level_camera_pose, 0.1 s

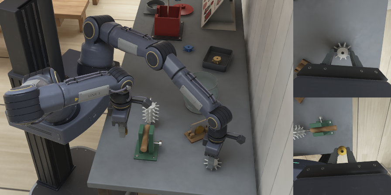R -89 1034 1005, 0 100 0, -14 0 -99, 27. L 242 1223 1030, 0 100 0, -41 0 -91, 52. Base. Camera 1250, -1 66 75, 100 1 0
R478759501500600500486500401027 L560806507500600500459500409052 B500500500

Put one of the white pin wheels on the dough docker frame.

R478758501500600500486500401014 L560806507500600500459500409020
